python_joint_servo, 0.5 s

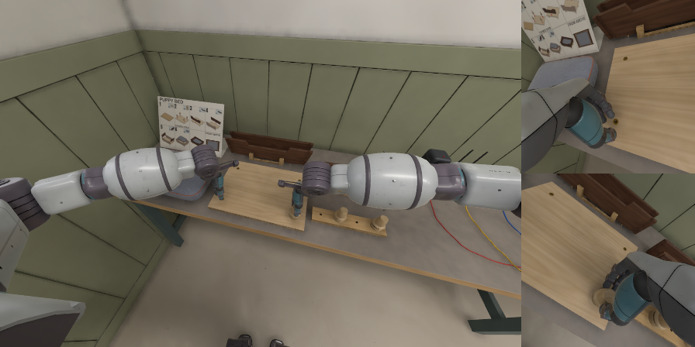R joints 88 46 -105 121 -132 74 -88, 525 -110 899, -29 4 -96, 95 -12 -30, 32, tips 21 33 152, 34 87 154, 9 85 153. L joints 68 55 -78 114 46 -84 88, 578 230 891, -27 -12 -95, -84 -44 30, 20, tips 21 -37 153, 34 -78 154, 9 -78 154. Torso joints 550. Base. Head 5 47. Camera 131 7 1529, 67 6 -74, 9 -100 0
right.servo_j([1.534, 0.811, -1.824, 2.118, -2.295, 1.294, -1.540])
right.gripper.move(0.032)
right.move_thumb(0.021, 0.033, 0.152)
right.move_index(0.034, 0.087, 0.154)
right.move_middle(0.009, 0.085, 0.153)
left.servo_j([1.180, 0.957, -1.363, 1.997, 0.810, -1.459, 1.545])
left.gripper.move(0.020)
left.move_thumb(0.021, -0.037, 0.153)
left.move_index(0.034, -0.078, 0.154)
left.move_middle(0.009, -0.078, 0.154)
torso.move(0.550)
base.move(0.000, 0.000, 0.000)
head.move(0.087, 0.828)

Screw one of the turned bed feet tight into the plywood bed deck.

right.servo_j([1.416, 0.716, -1.675, 2.072, -2.167, 1.703, -0.601])
right.gripper.move(0.015)
right.move_thumb(0.023, 0.042, 0.151)
right.move_index(0.033, 0.081, 0.154)
right.move_middle(0.009, 0.079, 0.153)
left.servo_j([1.261, 1.017, -1.443, 1.940, 1.061, -1.073, 0.467])
left.gripper.move(0.021)
left.move_index(0.034, -0.078, 0.155)
left.move_middle(0.009, -0.079, 0.154)
